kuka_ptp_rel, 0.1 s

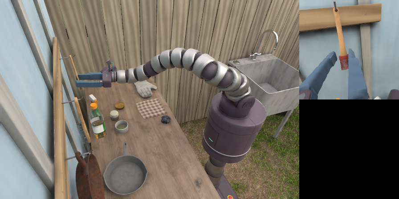R joints -1 21 32 15 109 18 26, 818 -395 1312, 99 -13 9, -13 -99 2, 48. Torso joints 391. Camera 718 632 1967, -23 -72 -65, -95 30 0

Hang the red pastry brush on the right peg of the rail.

PTP_REL {A1 3.29, A2 -0.64, A3 -0.69, A4 1.32, A5 0.21, A6 0.23, A7 -3.56}
